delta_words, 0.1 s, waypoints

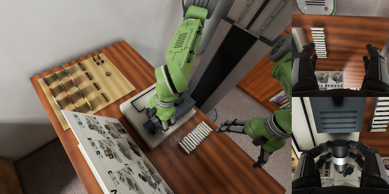R 90 524 236, 1 100 0, 62 -1 -78, 39, tips 19 -28 146, 18 27 145, -18 30 146, -18 -31 146. L 358 472 134, 0 100 0, 63 0 -78, 126, tips 18 74 147, 18 -74 147, -18 -74 147, -18 74 147. Base. Camera 623, 7 83 55, 100 -8 0

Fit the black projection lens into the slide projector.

R left 1 down 10 tipaway 0 close 15t500511497i500484495m500479494r500521494 L up 1 away 1 B500500500
